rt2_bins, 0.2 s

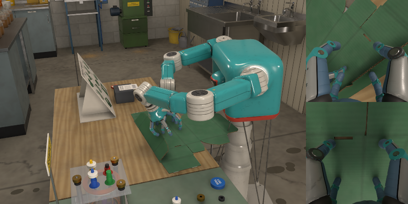R 391 98 14, 0 0 -100, -89 45 0, 109, tips 0 -61 123, 61 0 123, 0 61 123, -62 0 123. L 408 237 82, -42 -13 -90, -30 96 0, 86, tips 0 50 124, 50 0 124, 0 -50 123, -48 0 123. Base. Camera 458 1432 777, 0 -90 -43, -100 1 -3

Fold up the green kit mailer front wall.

0 128 128 128 128 128 128 41 128 128 128 128 128 128 128 128 128 129 128 129 142 133 139 128 125 128 80 128 128 128 128 128 128 128 128 128 129 128 128 128 128 128
